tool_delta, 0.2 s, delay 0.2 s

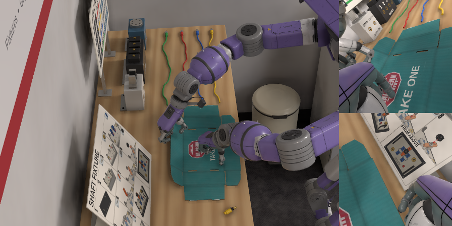R -71 1463 1424, 11 99 8, -81 14 -57, 28, tips 15 15 108, 17 72 104, 6 44 74, -10 40 66. L 61 1482 1352, -1 100 0, 67 1 -74, 49, tips 14 -2 124, 15 -87 124, 6 -43 75, -10 -41 66. Base. Camera 1498, -4 68 73, 100 6 0

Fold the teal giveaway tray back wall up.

R506496508502500498496t500500500i501492501m500499500r500500500 L496504520499500499485t501486500i498500500m500500500r500500500 B500500500
